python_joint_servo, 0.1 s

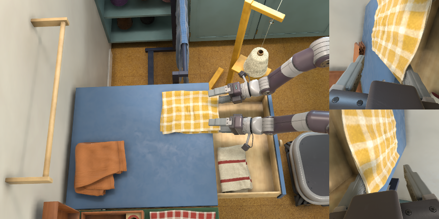R joints -2 53 35 63 3 -42 -91, 716 -179 831, 94 -1 -35, 35 0 94, 74. L joints -23 63 30 46 20 -32 -100, 728 -47 833, 92 -19 -34, -34 1 -94, 75. Torso joints 646. Base. Camera 897 489 2246, 2 -40 -91, -100 5 -5
right.servo_j([-0.027, 0.928, 0.619, 1.105, 0.048, -0.728, -1.594])
right.gripper.move(0.074)
left.servo_j([-0.396, 1.106, 0.530, 0.809, 0.343, -0.555, -1.737])
left.gripper.move(0.075)
torso.move(0.646)
base.move(0.000, 0.000, 0.000)

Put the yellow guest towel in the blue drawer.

right.servo_j([-0.027, 0.923, 0.628, 1.115, 0.048, -0.741, -1.592])
right.gripper.move(0.069)
left.servo_j([-0.399, 1.101, 0.542, 0.816, 0.338, -0.575, -1.731])
left.gripper.move(0.070)
